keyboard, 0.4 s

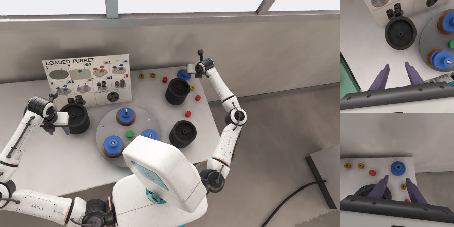R 350 1047 786, -3 90 44, 100 0 8, 63. L -306 992 333, -1 100 0, 100 1 8, 57. Base. Camera 1196, 19 89 42, 98 -20 0

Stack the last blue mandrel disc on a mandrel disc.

R> d14 f60 w25 i2
